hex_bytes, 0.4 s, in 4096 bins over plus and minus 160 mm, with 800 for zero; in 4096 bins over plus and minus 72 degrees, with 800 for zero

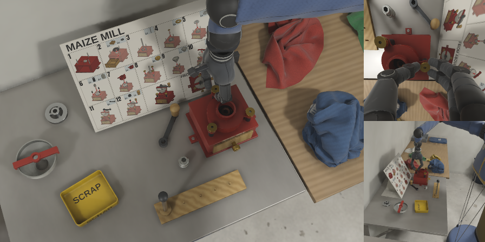R 84 1071 559, -1 100 -1, -36 0 93, 17, tips 0 -21 177, 15 18 178, -15 19 178. Base. Camera 1213, -1 92 40, 100 1 0

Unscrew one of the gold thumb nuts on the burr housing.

7FB7FA8098007FD723FFF8008AF7BE80078F7CB80077C7DD800800800
